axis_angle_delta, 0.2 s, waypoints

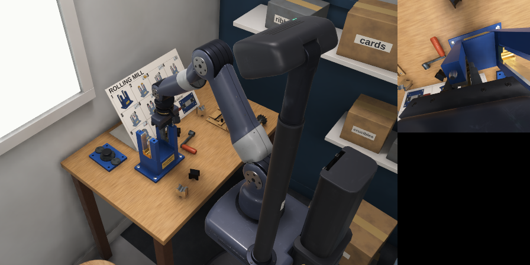R 546 -19 134, 2 0 -100, -9 100 0, 26. Base. Camera -315 681 1171, 51 -52 -68, -72 -69 0

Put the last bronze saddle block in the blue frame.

position: -0.2 0.0 -0.6; rotation: -0.15 0.99 -0.03 1.3; gripper: 1.4
base: 0.0 0.0 0.0
